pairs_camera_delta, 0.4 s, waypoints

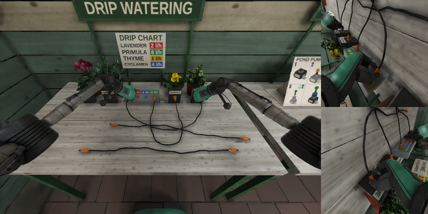R 241 -48 749, 21 6 98, -93 31 18, 0, tips 17 36 124, 21 58 126, 7 45 63, -11 43 56, -22 41 51. L -198 -57 751, -21 10 97, -94 -30 -17, 1, tips 16 -36 124, 21 -58 126, 7 -45 63, -10 -43 56, -22 -42 51. Base. Head 0 40. Camera 540, 0 -73 -69

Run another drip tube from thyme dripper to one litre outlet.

R: position x=-2 y=+4 z=-3 rotation rx=+0.3 ry=-0.1 rz=+0.0 grip=-1 thumb thumb_x=-1 thumb_y=+19 thumb_z=-7 index index_x=-2 index_y=-21 index_z=-9 middle middle_x=+0 middle_y=+0 middle_z=+1 ring ring_x=+0 ring_y=+0 ring_z=+0 little little_x=+1 little_y=+0 little_z=+1 | L: position x=+0 y=-1 z=+5 grip=-1 thumb thumb_x=+0 thumb_y=-21 thumb_z=-8 index index_x=+0 index_y=+23 index_z=-9 middle middle_x=+0 middle_y=+0 middle_z=+0 ring ring_x=+0 ring_y=+0 ring_z=+0 little little_x=+1 little_y=+0 little_z=+1
